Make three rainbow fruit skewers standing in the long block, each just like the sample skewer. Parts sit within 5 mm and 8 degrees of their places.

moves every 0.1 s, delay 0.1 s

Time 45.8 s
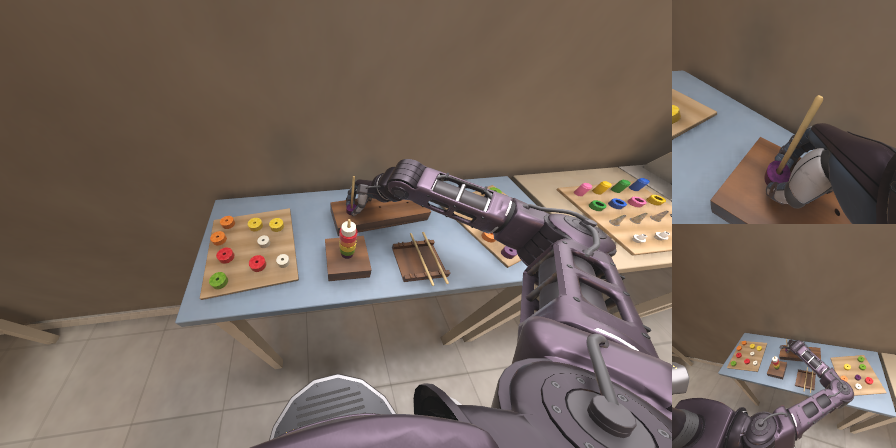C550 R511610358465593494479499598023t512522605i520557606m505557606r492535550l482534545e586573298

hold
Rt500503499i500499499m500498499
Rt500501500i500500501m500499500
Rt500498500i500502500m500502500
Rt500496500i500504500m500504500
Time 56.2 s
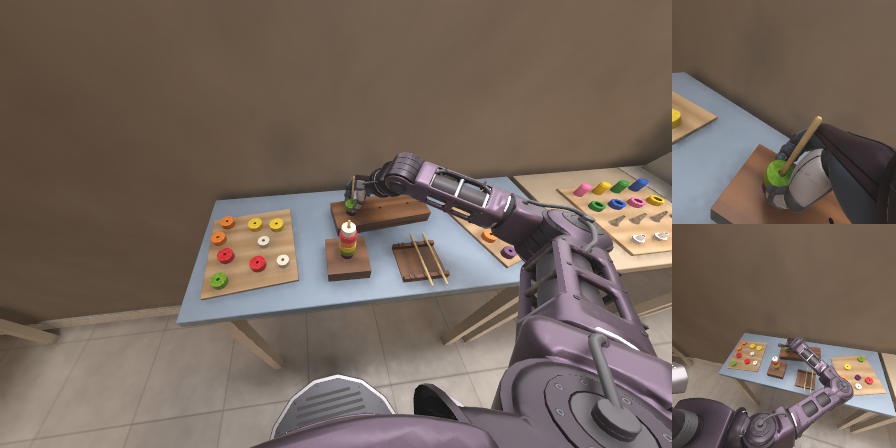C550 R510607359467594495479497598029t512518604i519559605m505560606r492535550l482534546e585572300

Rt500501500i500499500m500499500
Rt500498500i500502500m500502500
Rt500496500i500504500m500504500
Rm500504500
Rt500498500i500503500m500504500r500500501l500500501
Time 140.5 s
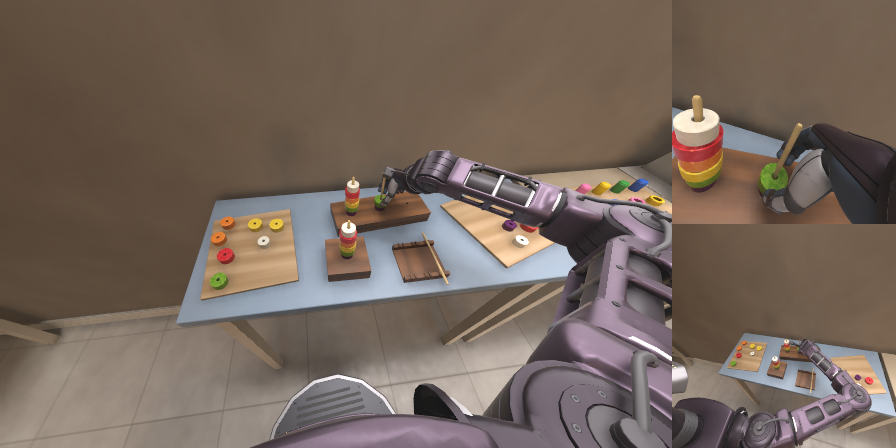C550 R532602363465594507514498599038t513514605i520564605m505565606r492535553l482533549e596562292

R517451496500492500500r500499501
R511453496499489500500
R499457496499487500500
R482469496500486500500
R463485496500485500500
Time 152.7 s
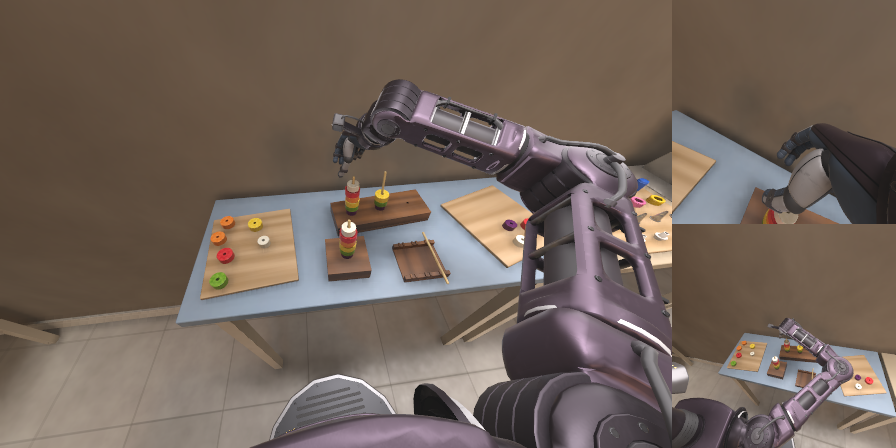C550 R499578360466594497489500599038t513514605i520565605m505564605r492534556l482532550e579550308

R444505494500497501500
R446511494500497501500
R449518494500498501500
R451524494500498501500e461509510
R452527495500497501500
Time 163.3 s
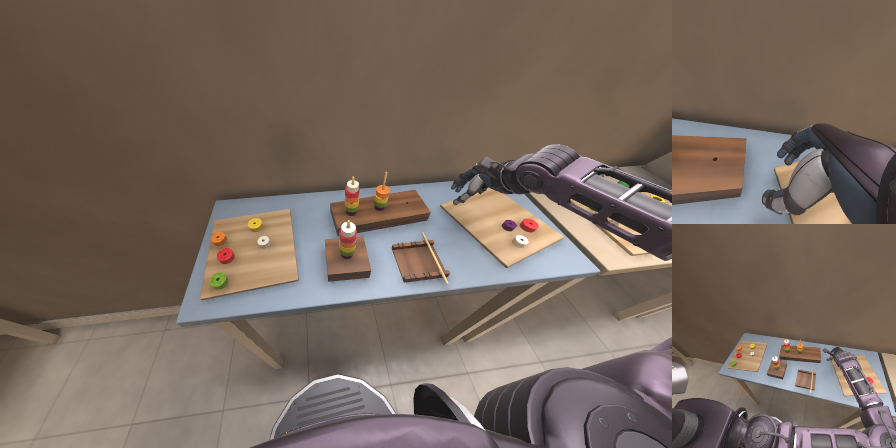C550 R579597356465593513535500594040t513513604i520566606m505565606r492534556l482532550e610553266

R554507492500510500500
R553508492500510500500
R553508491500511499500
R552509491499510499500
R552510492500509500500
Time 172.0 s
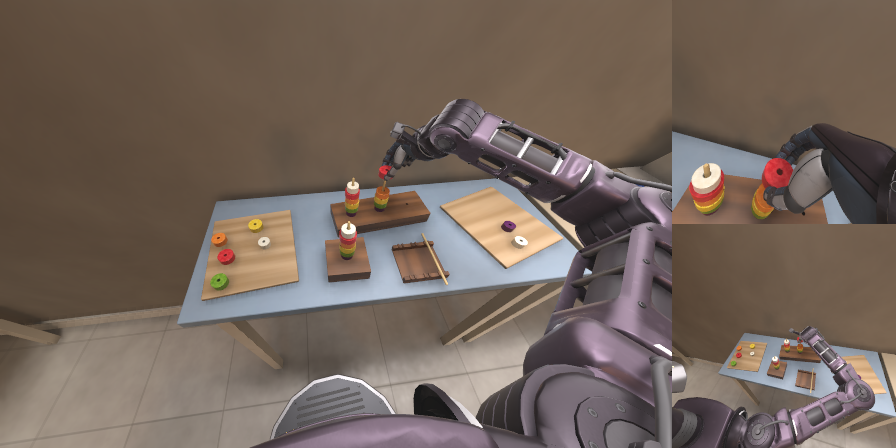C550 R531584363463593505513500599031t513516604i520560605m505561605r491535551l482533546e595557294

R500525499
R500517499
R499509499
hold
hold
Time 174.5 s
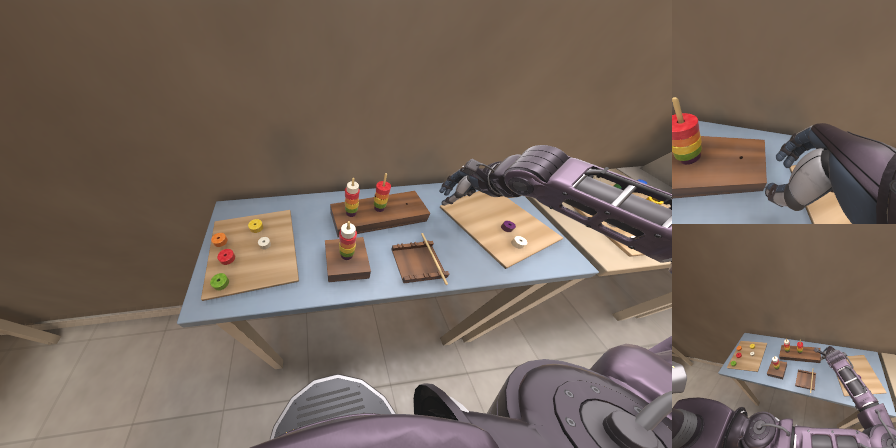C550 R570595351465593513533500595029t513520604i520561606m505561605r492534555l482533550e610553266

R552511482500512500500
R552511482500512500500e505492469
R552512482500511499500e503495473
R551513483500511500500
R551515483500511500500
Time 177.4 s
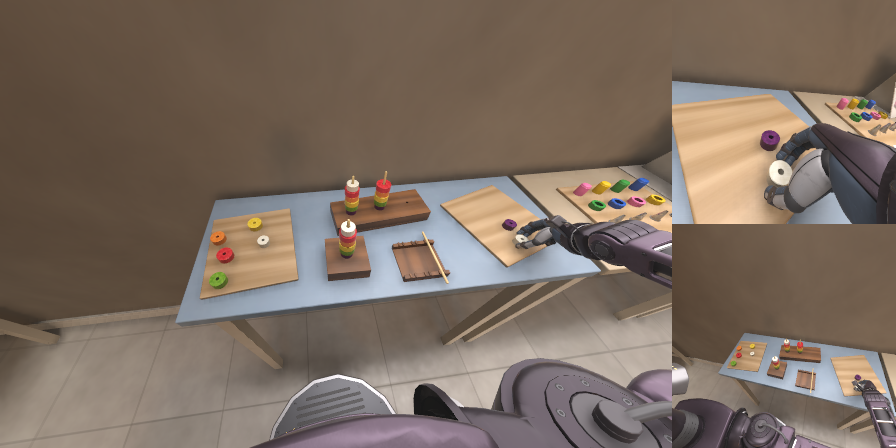C550 R619617335470592523562500579032t513517604i520562605m505562605r492534555l482533550e613547246

Ri500495500m500496500
Rt500499500i500495500m500501500
Rt500501500i500499500m500499500
Rt500506499i500498499m500497499r500500498l500500498
Rt500505499m500498499
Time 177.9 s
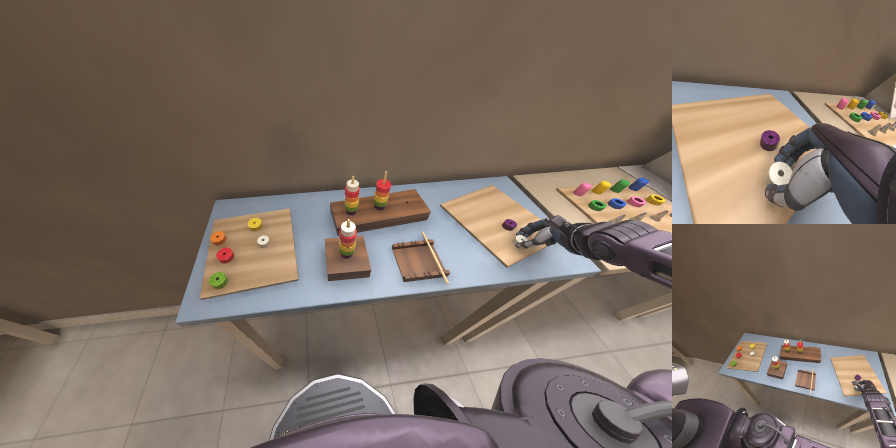C550 R619617335470593523562500579025t513520604i520556606m505559605r492534555l482533550e613547246

Ri500497499m500498499r500500497
Rl501501498
Rr500501498
hold
R498495500
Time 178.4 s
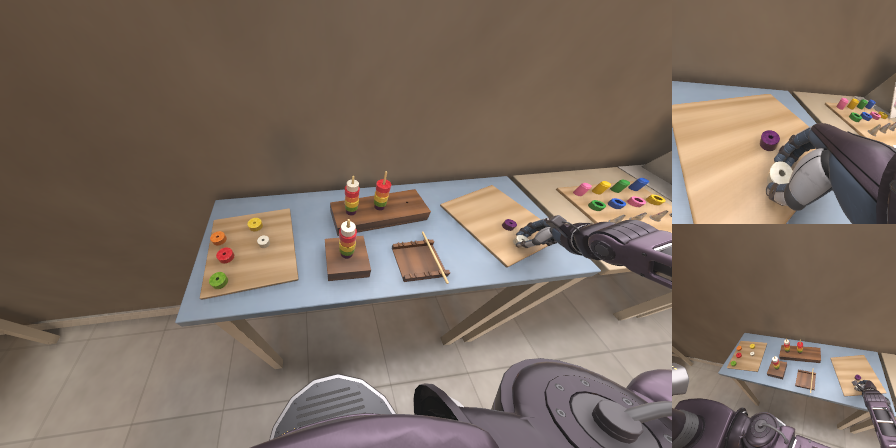C550 R619617335470593523562500579023t513521604i520555605m505558605r492534552l482534547e613547246

R497489501
R490480503499499499500
R477472507500498500500t501504500m500497500r500500499l500500499
R465470510500496500500
R458473513500493500500t501505499
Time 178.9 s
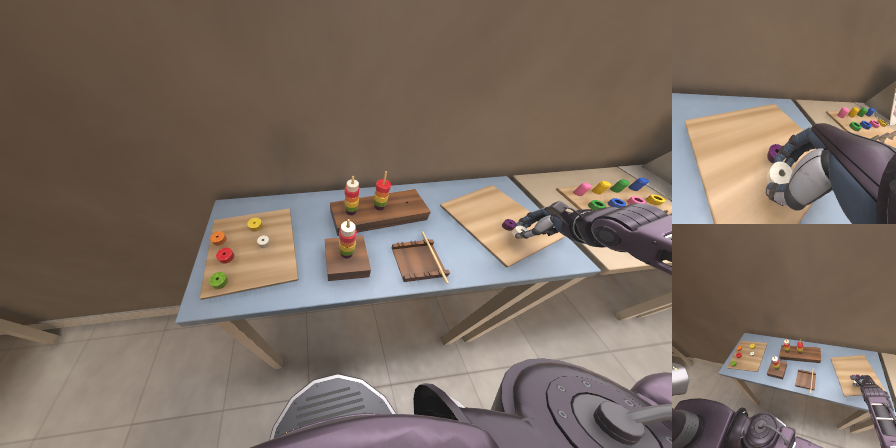C550 R613608337470593522560500580023t513521604i520555605m505558605r492535551l482534546e613546244

R455476514500492500500t500507498m500497499l500500499
R453478515500491500500i499497500
R452480515500490500500t500506499r500501499
R451482515500489500500m500496499
R451482515500490500500
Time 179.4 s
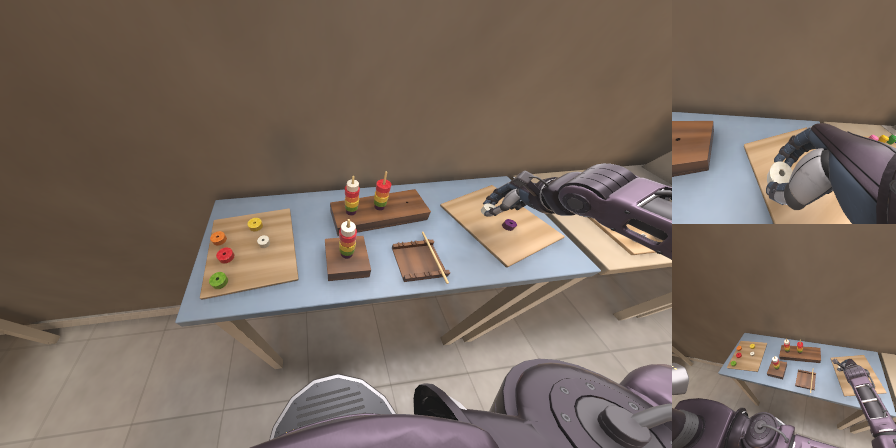C550 R589596344467593517547500589022t513522604i520555606m505558605r492535550l482534545e613548250

R451481515500490500500
R452482515500490500500
R452482515500490501500
R452482515500490501500
R451482515500490500500e485506538
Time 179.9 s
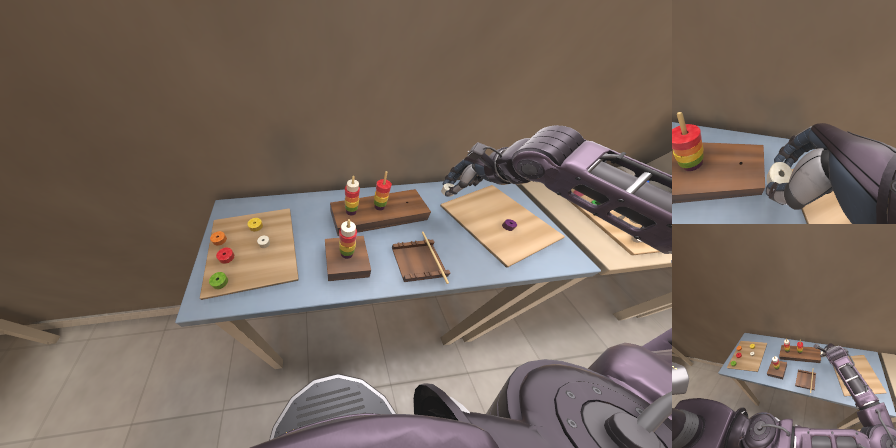C550 R564586352464593511529500596022t513521604i520555606m505557605r492535550l482534545e610553266

R451483515500490500500e483503538
R451484515501491500500
R453487514501494500500
R457491513500496500500
R465496510
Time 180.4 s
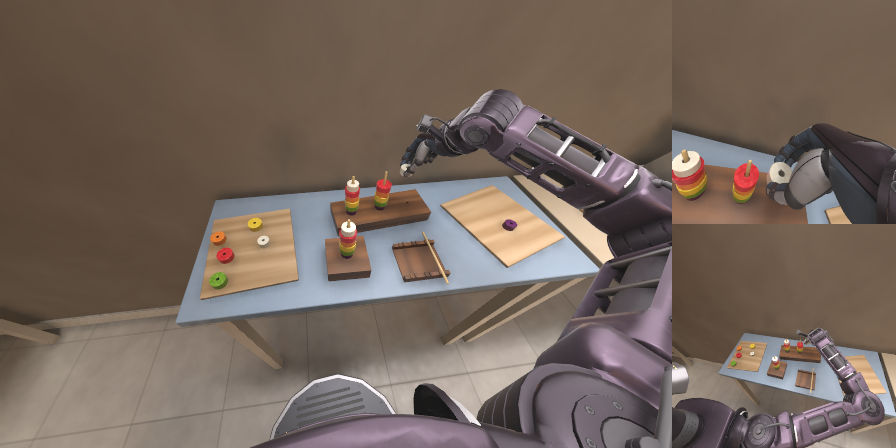C550 R539578360463593505515500599022t513521604i520555606m505557605r492535550l482534545e600555287

R476500506
R487501502
hold
R499500499
hold
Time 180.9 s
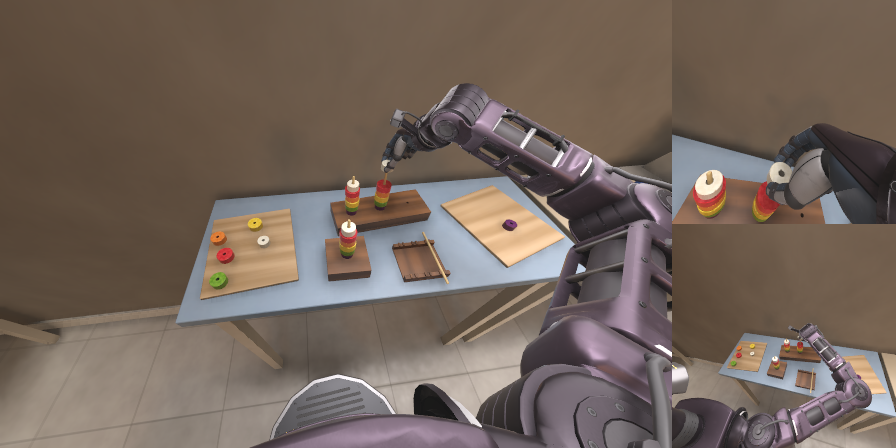C550 R530578363463593505514500599022t513521604i520555606m505557605r492535550l482534545e593556295

hold
hold
hold
R500500498
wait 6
R499500500
R499501500
hold
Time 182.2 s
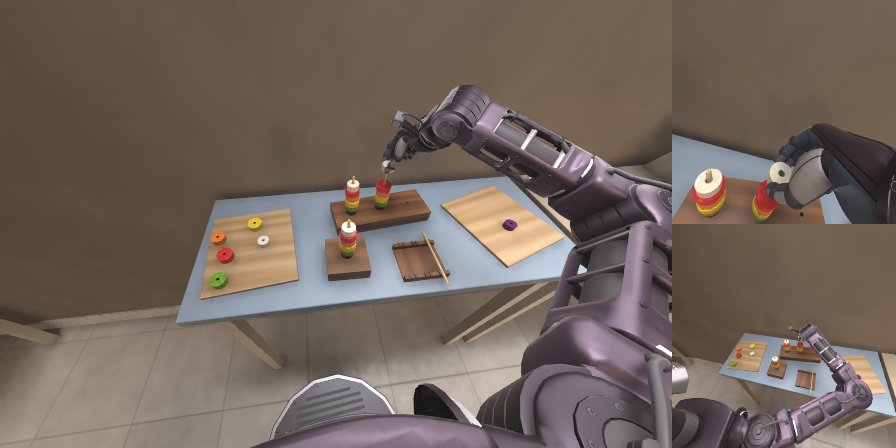C550 R531579363463593505514500599022t513521604i520555606m505557605r492535550l482534545e594556295

R499502499
R499504499
R499507499
R499511499
R499515499
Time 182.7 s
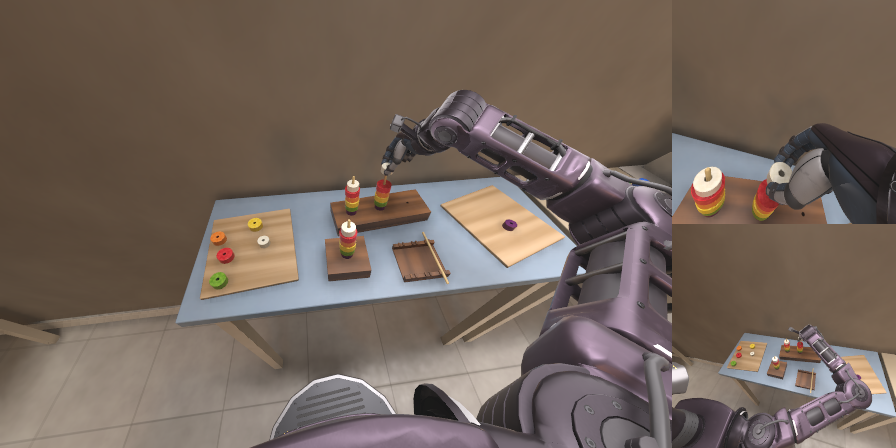C550 R531581363463593505514500599022t513521604i520555606m505557605r492535550l482534545e594557295

R499516499
R500515499
R500511499
R499506499
hold
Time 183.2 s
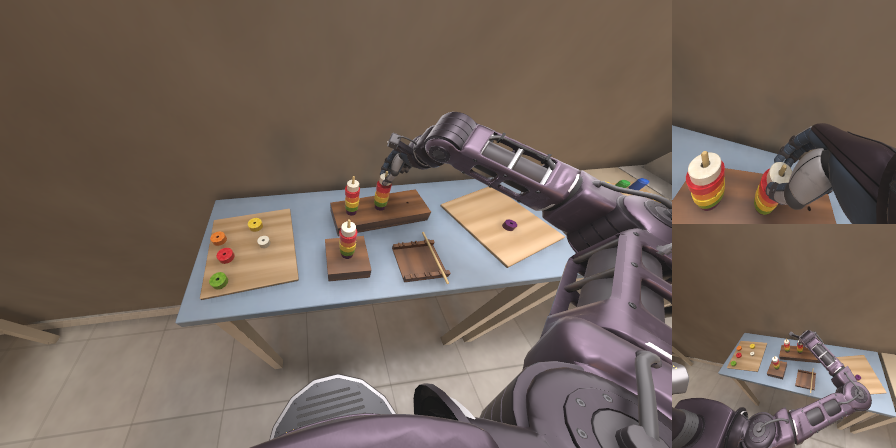C550 R531588363463593505514500599022t513521604i520555606m505557605r492535550l482534545e595560294

hold
R499500499
hold
Rt500505499i500498499m500498499
Rt500502500i500499500m500499500
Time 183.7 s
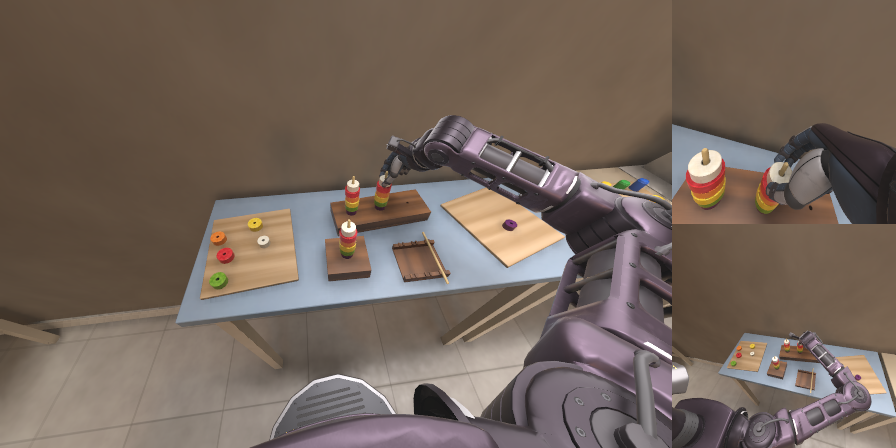C550 R531589363463593505514500599022t513521604i520555606m505557605r492535550l482534545e595560294

Rt500499500i500501500m500501500
Rt500497500i500503500m500503500
Rt500496500i500505500m500505500
hold
Ri500504500m500501500r500500502l500500501
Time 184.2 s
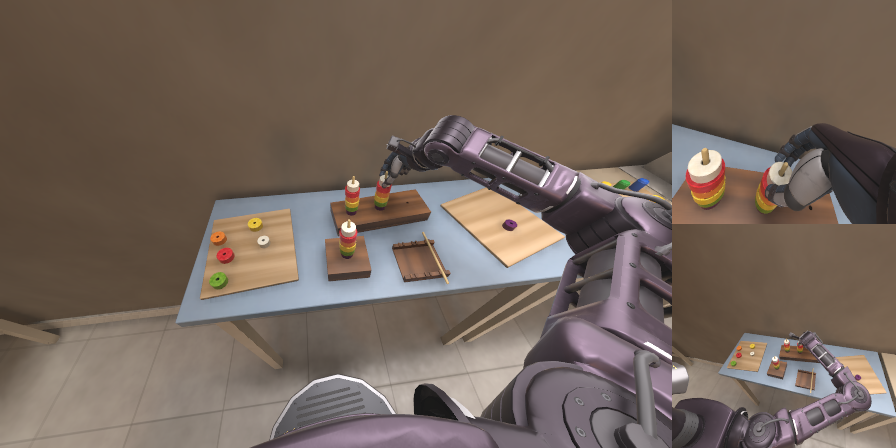C550 R531589363463593505514500599028t513519605i520558606m505560605r492535550l482534545e595560294

Rl500500502
R499498499r500500503l500500503
R501495499
R503490499
R506483499r500500501l500500501
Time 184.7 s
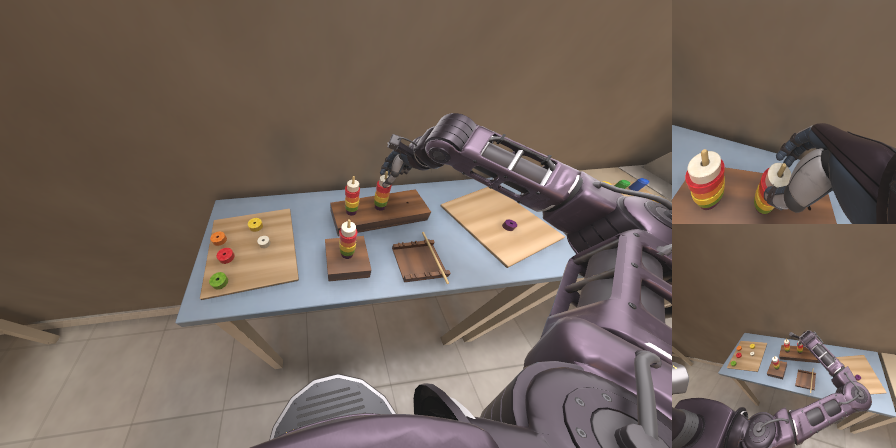C550 R531588363463593505514500599032t513517605i520562606m505562605r492535553l482534548e595560293

R507479498
R506482498r500500501
R504488498r500499501l500500501
R502494499
hold
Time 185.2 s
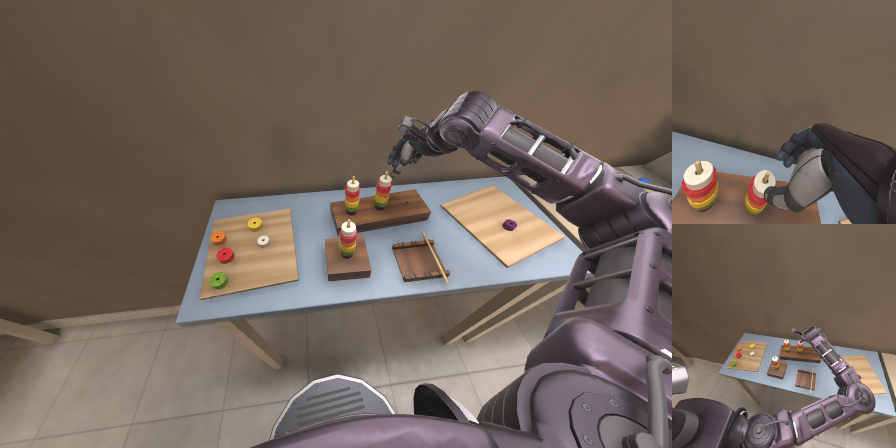C550 R534580362463593505514500599032t513517605i520562606m505562605r492535554l482534549e596557292

Rr500499501l501499501
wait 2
Rt500497501i500504501m500497498
Rt500489501i498513501m499486489
Rt500480500i496521500m499476473
Rt500477498i495522498m500480466
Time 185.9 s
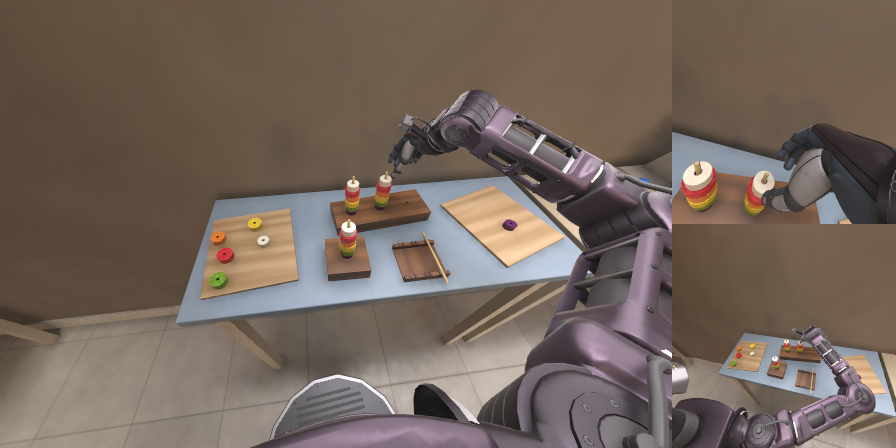C550 R534580363463593505514500599039t512510606i519571607m505551598r492534555l482533550e596557292

Ri495514497m501491471
hold
Rt500497499i498502499m500500494
Rm500500498
R500499498t500506501i499495501
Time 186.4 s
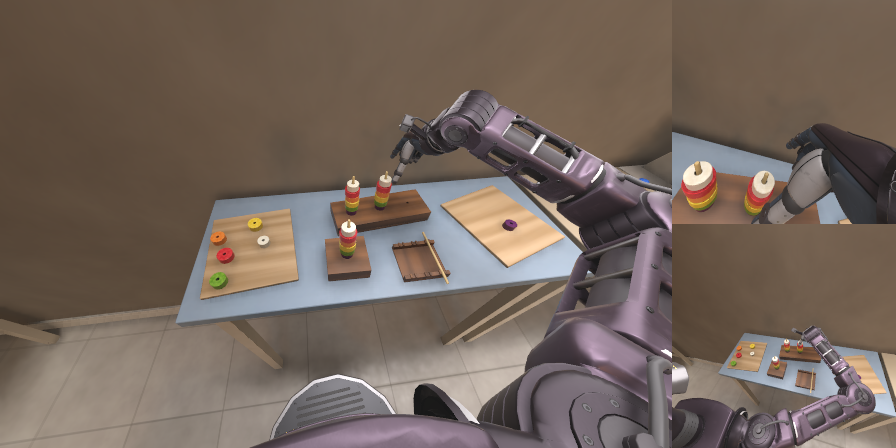C550 R534580363463593505514500599060t512490603i513589604m505537563r492534555l482533550e596557292

R503499492501499500500t501511498i500489497
R507498486501496499500t500514492i500485490
R511497479501491498500t500512488i500487487
R512497476502486497500t500510489i501490490
R511499478503483497500t501511494i501490496
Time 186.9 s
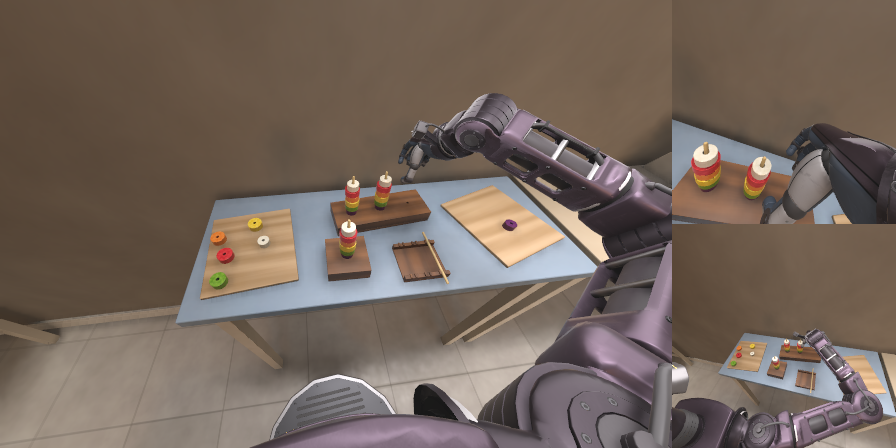C550 R538579356464593503505499600034t513507595i513570594m505537563r492534555l482533550e600556287

R509501482503482497500t501511497i501490499
R508502484503482497500t501509499i501488500
R508504484503482497500t501509499i501495500
R508505484503481497500i501495500
R508506485503481497500t500505500i500497500
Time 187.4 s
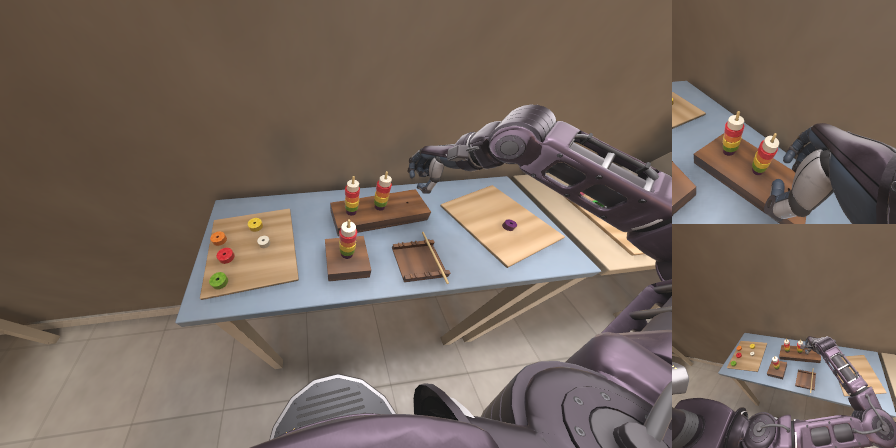C550 R543581346470595498472493596012t514522591i515556592m505537563r492534555l482533550e606555276

R507507486503482496500t499496500i500497499m500500499l500500499
R506508486503482496500t500497499i501495498m500500497r500500498l500500498
R506509486503481497500t500502500i500499500m500499500r499500500l500500499
R507510486503481497500t501503500m500500501r500500501l500500501
R507510487503482496500t500504500r500500501l500500501
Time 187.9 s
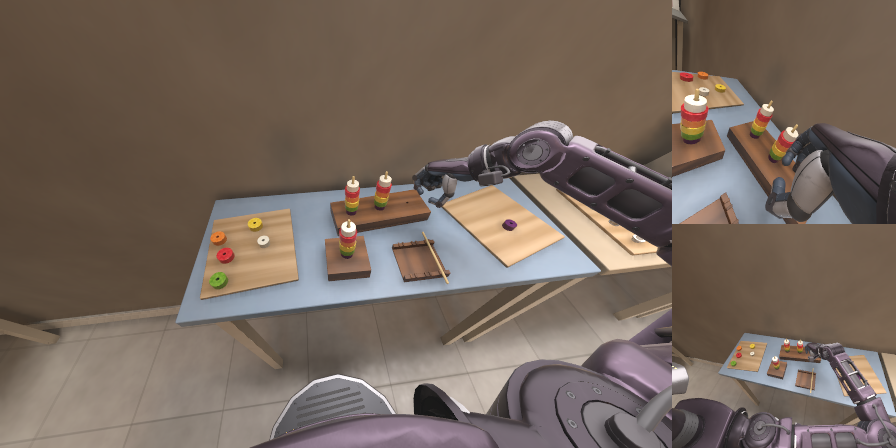C550 R548585339477597494441491580008t514523590i515552591m505536561r491534555l482533549e609554270

R506511487503482496500t500500499i500498499
R505511488503481497500t500501500i500500501
R505512488503481497500t500501499i500498499m500500499
R505512488503481496500t500503499i500497499m500500497r500500498l500500498
R505513488503482496500t500501501i500501500m500500501r500501500l501500500
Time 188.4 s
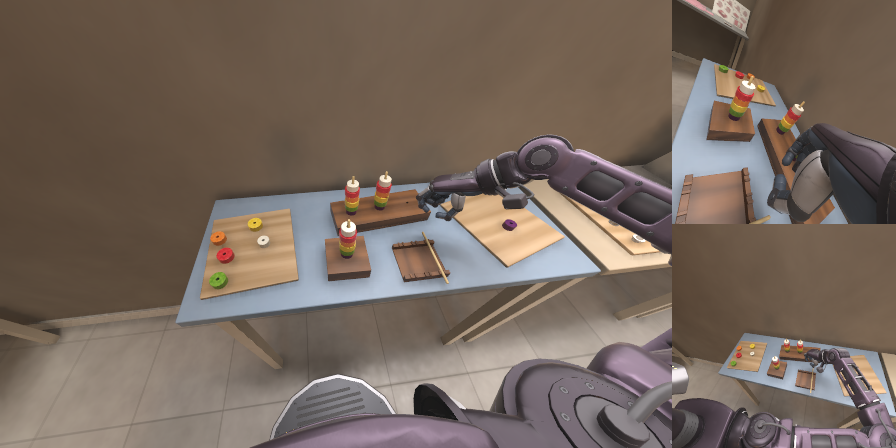C550 R552591332485599494417491555006t514526590i515552591m505537562r492534555l482533550e610553267

R505513488503481496500t500500501m500500501r500500501
R505513489503481496500m500500502r500500501l500500501
R505514489503482497500
R504515489503482497500
R504515489503482496500
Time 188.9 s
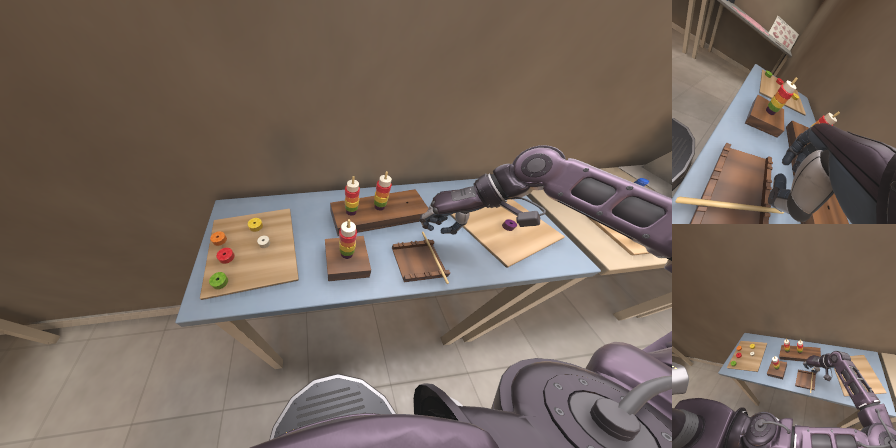C550 R555599326493600496403494524006t514526590i515553592m505537562r492534555l482533550e610554266

R505516489503482496500
R507520487503483497500
R508523484503486498500
R506520486502491498500
R504514490
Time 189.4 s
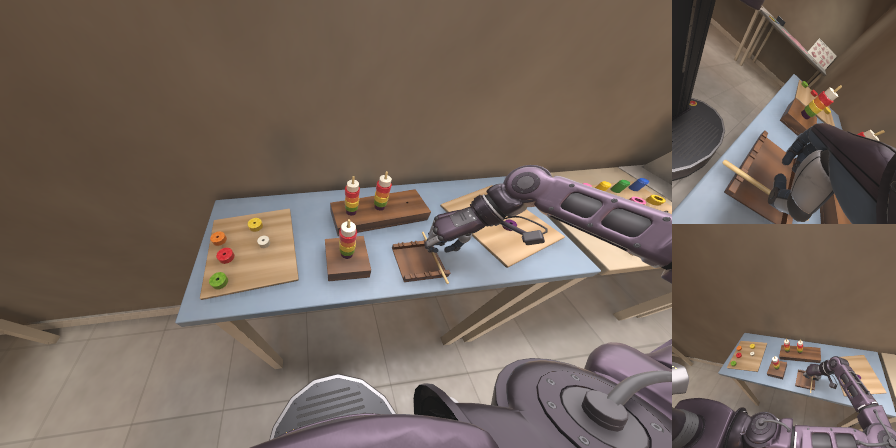C550 R559609320499600500400499495006t514526590i515553592m505537563r492534555l482533550e610555266

R502507495
R500502498
hold
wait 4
R499499501
hold
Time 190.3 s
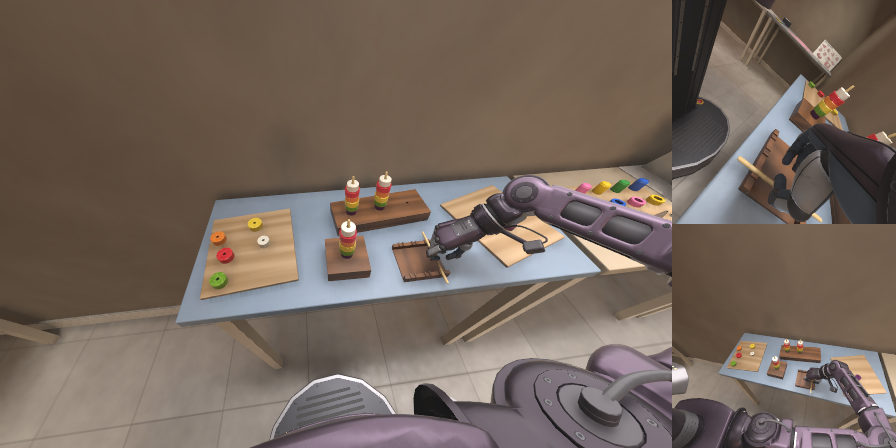C550 R560612318500600500400500493006t514526590i515553592m505537563r492534555l482533550e611554264

hold
hold
R499506499
R499512499500499500500
R500516500
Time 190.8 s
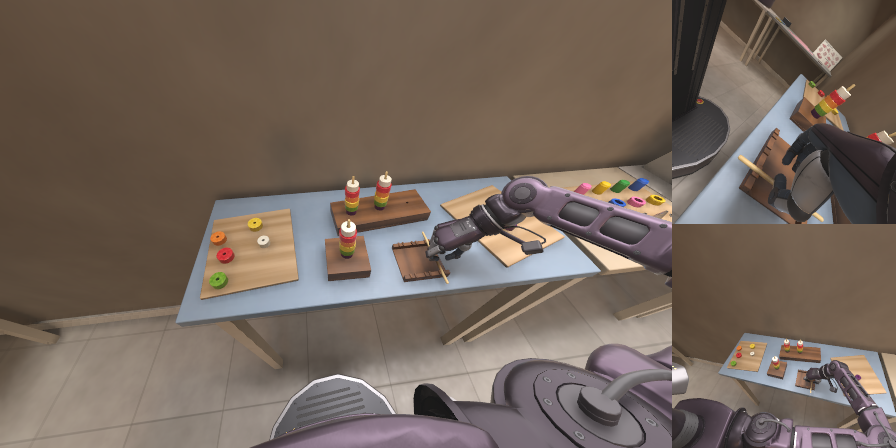C550 R560613318500600500400500493006t514526590i515553592m505537563r492534555l482533550e611554265

R500516500
R499513500
R499507500
R499503499
R499501499
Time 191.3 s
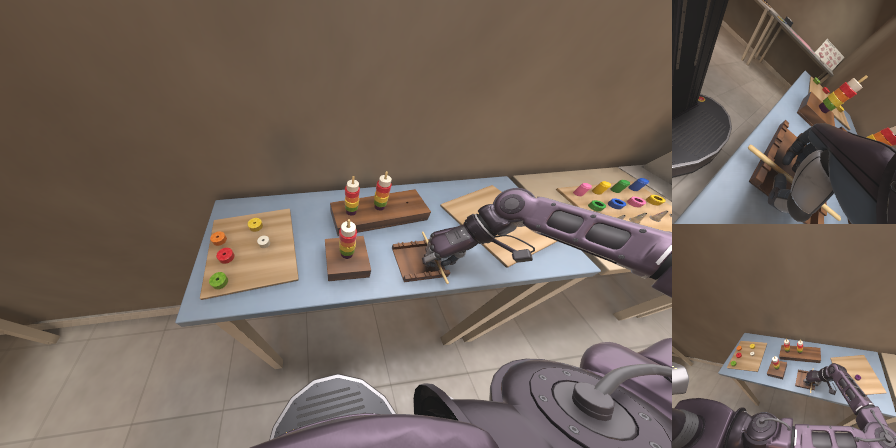C550 R560620318500600500400500493006t514526590i515553592m505537563r492534555l482533550e610556266

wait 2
Rt500505500i500495500
hold
Ri501495500
Rt500503500i501495500
Ri501495500
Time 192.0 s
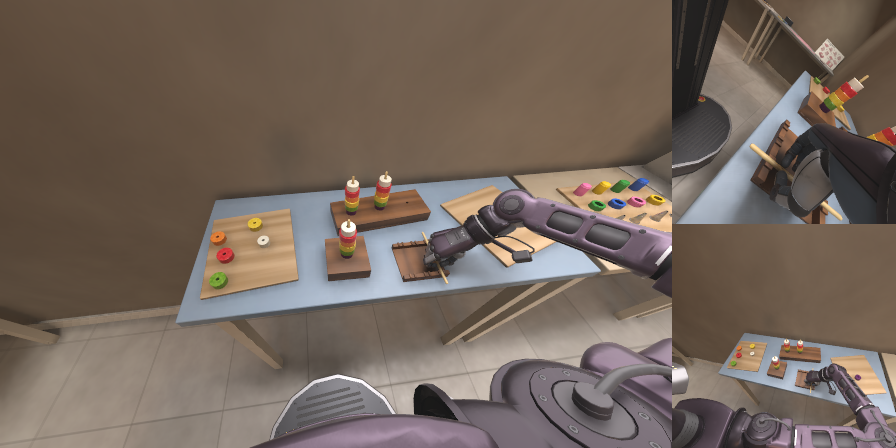C550 R560620318500600500400500493000t514531590i515548592m505536563r492534555l482533550e610556266

Rt500498500i500499500
Rt500501498i500498498m500500499
Rt501504497i501496497m500500497r500500498l501500498
Rt501505497
Rt501505498i501495498m500500497r500500497l501500498
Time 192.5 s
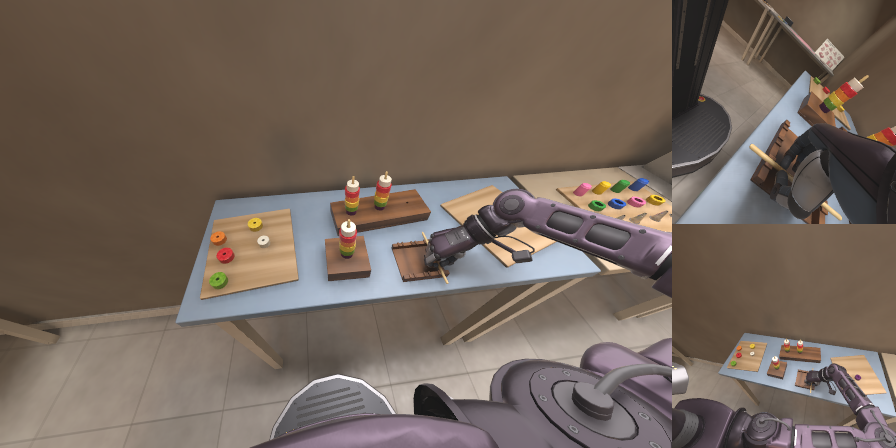C550 R560620318500600500400500493000t514531590i516545591m505537561r492534555l482533550e610556266

Rm500500497l501500498
Rr500500498
Rm500500497r500500498l500500498
R499499500r500500498l500500498
R499496501
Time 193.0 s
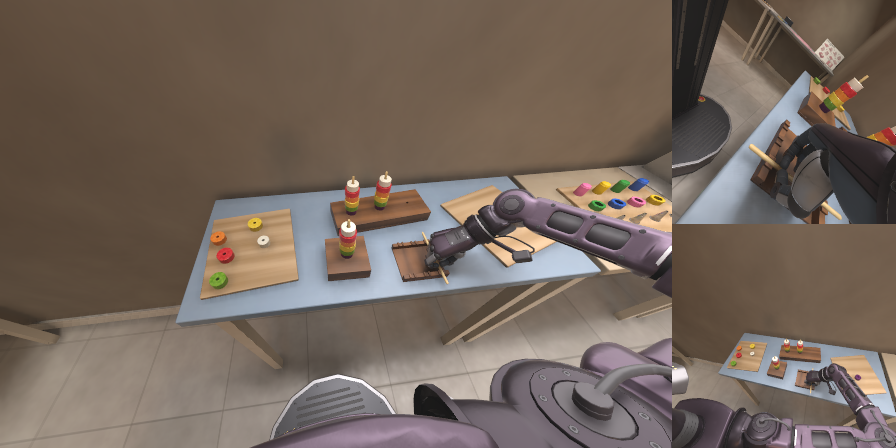C550 R560620318500600500400500493000t515531590i516545591m505537557r492534552l483533547e610556266

R499491502499500500500m500500498r500500498l500500498
R498482504498501501500
R498475506497502502500
R498473507493505505500i500495497m500501498r500501499l500501499
R499474508489508508500
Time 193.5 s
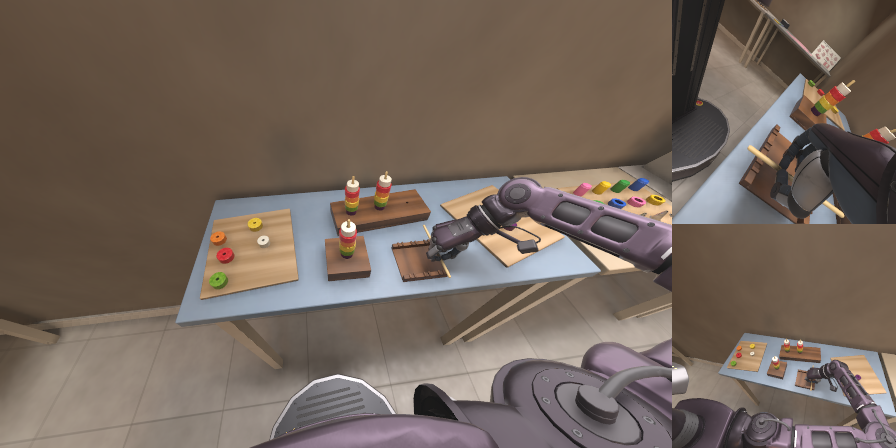C550 R560613320498600498400498494000t515532590i516545592m505537554r492533549l482533544e610556267

R499479508488510509500
R499484508487510509500
R499486508487510510500t501505498r499501499l500501499
R498487509487510510500
R498488510487510509500
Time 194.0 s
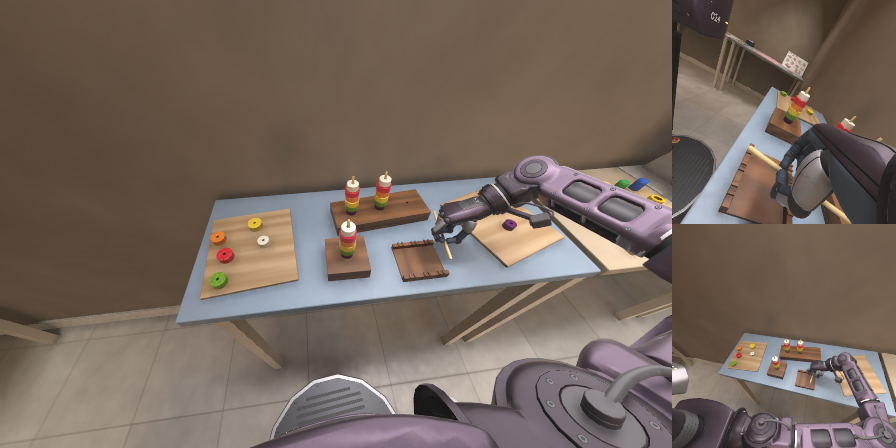C550 R559602323480596478402483513000t515531590i516545591m505538552r492534548l482534543e609557270

R498489512487510509500
R498489512487510509500
R498491512488510509500
R498492513488510509500
R497493514487511510500
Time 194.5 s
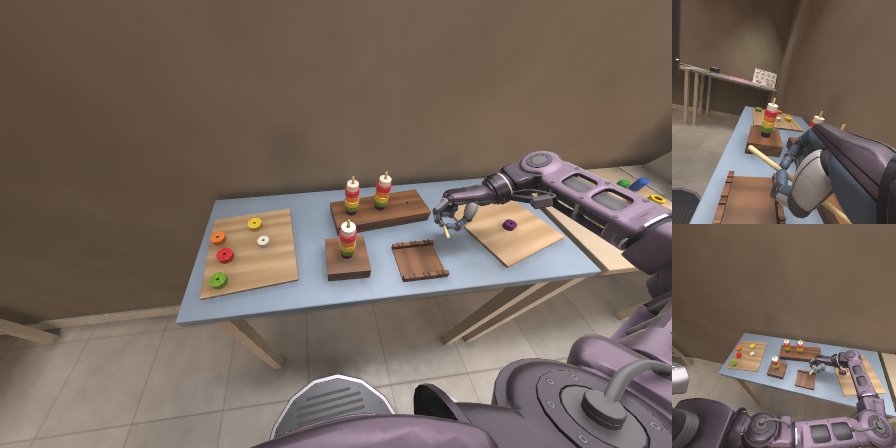C550 R558596329459583463411472536000t515532590i516545592m505538552r491535547l482535543e607560275

R497494514487511510500
R497495514487510509500
R498496514487510509500
R497496514488510509500
R497496513488510509500
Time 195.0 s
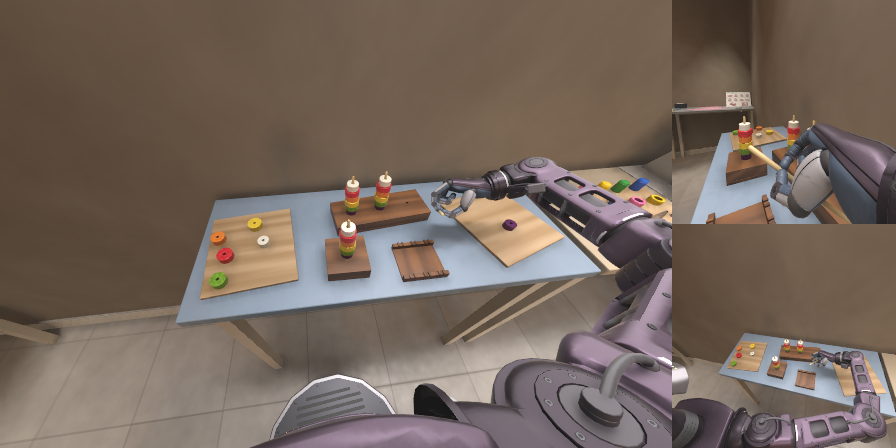C550 R556593337437563455426469559000t515532590i516545592m505538552r491535547l482535543e604564279

R497496514487510510500
R497496514487511510500
R497496513487510509500
R497496513488510509500
R497496513487511509500
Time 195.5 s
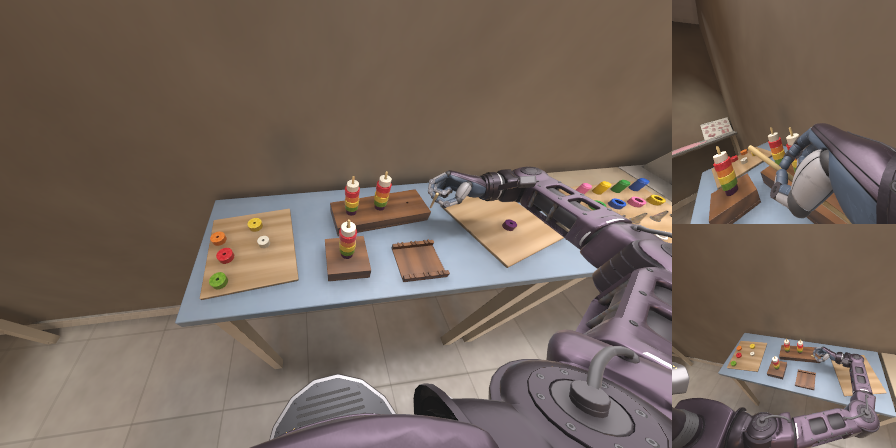C550 R555590344420540456444473578000t515532590i516545592m505538552r491535547l482535543e602568282

R496496513487511510500
R496495513488510510500
R496496513487510510500
R496497513487510509500
R496497514487510509500
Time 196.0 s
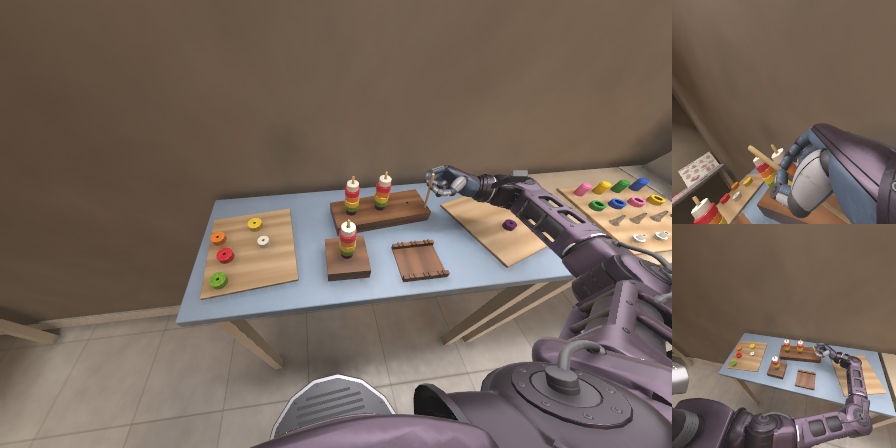C550 R553587352407515466464485592000t515532590i516545592m505538552r491535547l482535543e600576281

R495497516488510509500
R493498521489510509500e490517504
R493500525490509507500e485519509
R494502522493505505500e483516513
R495502516497502502500e485511513
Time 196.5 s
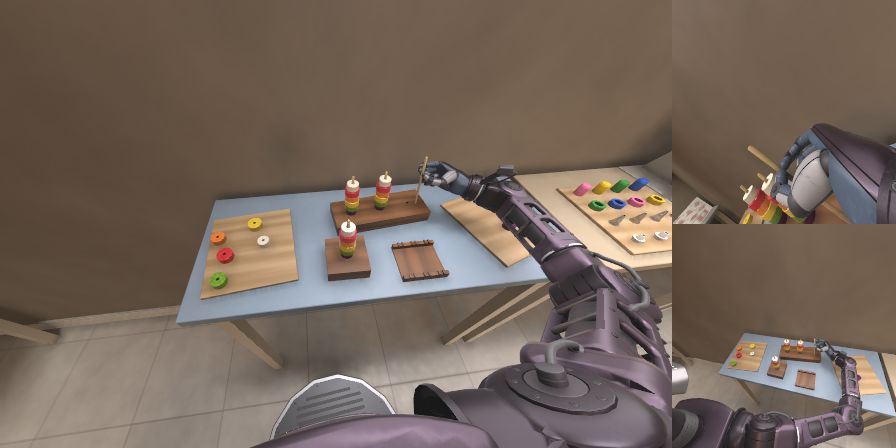C550 R551586363402494481481501598000t515532590i516545592m505538552r491535547l482535543e596584282

R497502508
R498500502
hold
hold
hold
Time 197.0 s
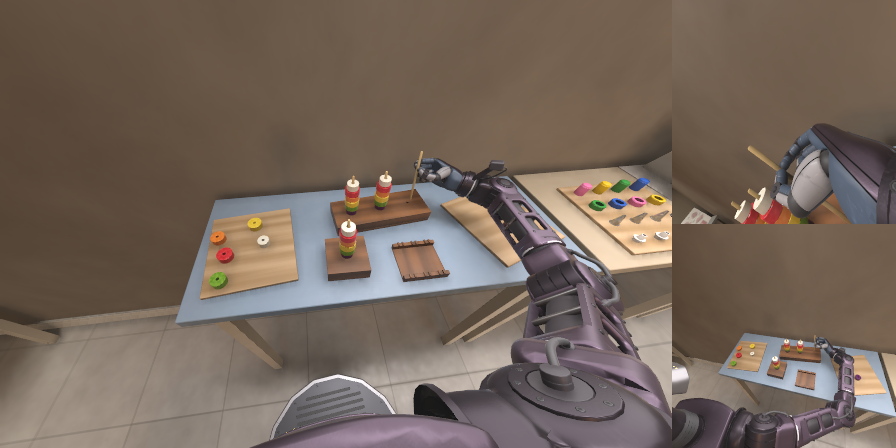C550 R550586368402491483483504598000t515532590i516545592m505538552r491535547l482535543e592587286

hold
hold
R500500498
hold
hold
R499499499
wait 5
R497503501t500505499i501494497r500501499
R494506502
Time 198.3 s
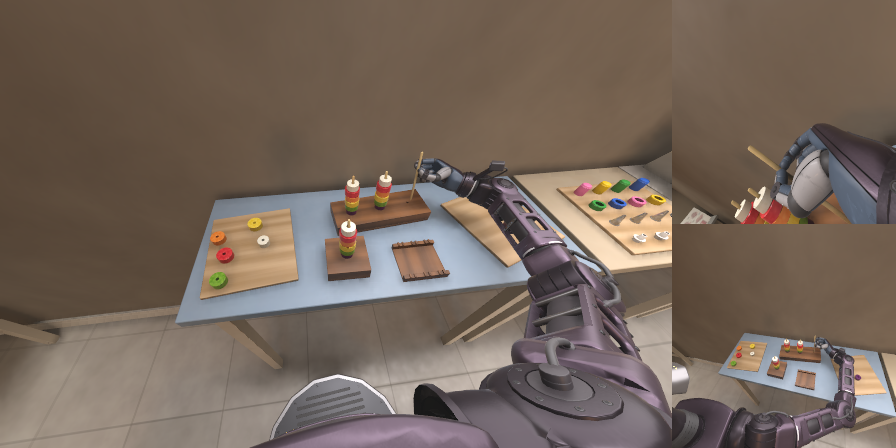C550 R550586367402491483483504598000t515532590i516545592m505538552r491535547l482535543e592587285

R495506501e493508502
R497504500e494507501
R499503499e495506500
R499502499e496505500
R499502499e497504500
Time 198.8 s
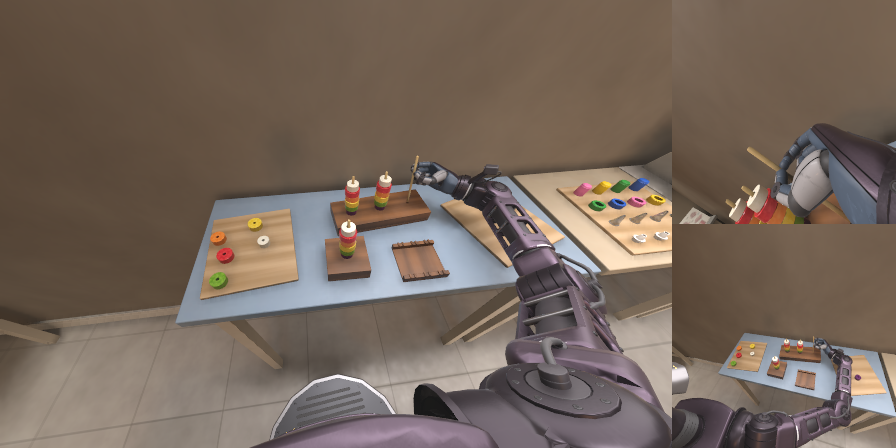C550 R549589368402491483483504598000t515532591i516545592m505538552r491536547l482535542e589590286

R499502499e497504500
R499502499
hold
hold
R499499499
R499497499
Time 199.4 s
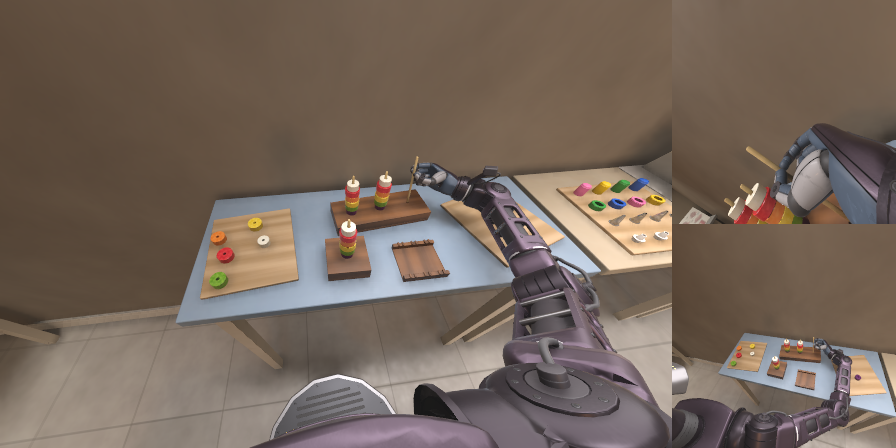C550 R549590368402491483483503599000t515532591i516545592m505538552r491536547l482535542e588591286

R500496499e498503500
Re497504499
R498499498
R498499498
R499499498
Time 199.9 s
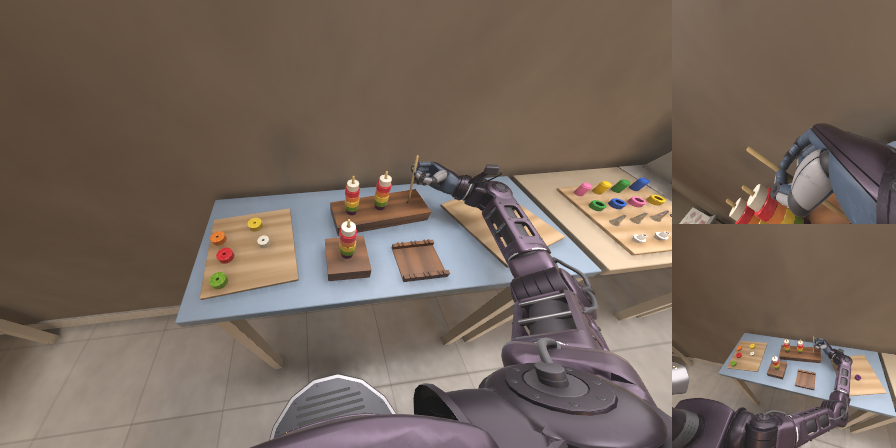C550 R549589368402491483483504598000t515532591i516545592m505538552r491536547l482535542e588592286

hold
hold
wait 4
R499497499
R498496499
R498498500
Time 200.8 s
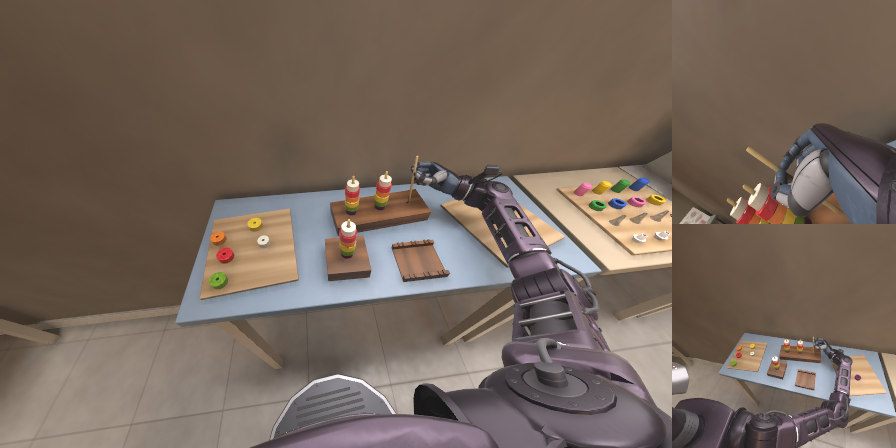C550 R548589368402491483483504598000t515532591i516545592m505538552r491536547l482535542e588592285

R498501500
R498501500
hold
hold
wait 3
R498500499
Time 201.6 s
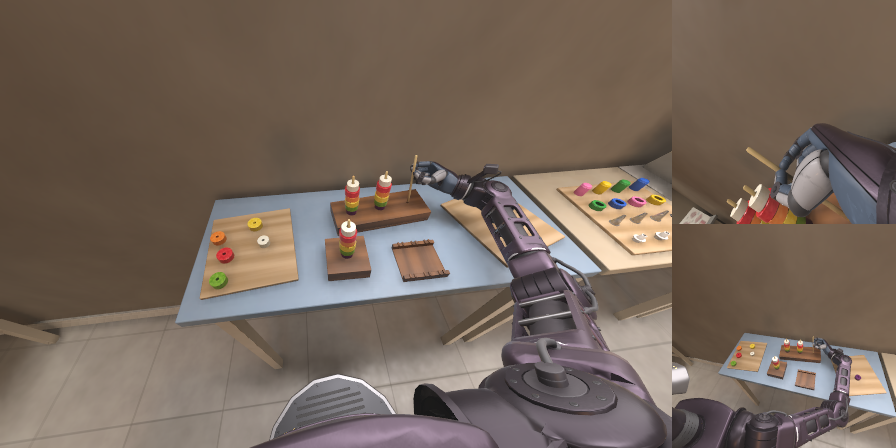C550 R548589368402491483483504598000t515532591i516545592m505538552r491536547l482535542e588592286

R498502499
R498503499
R499503499
R499502499
hold
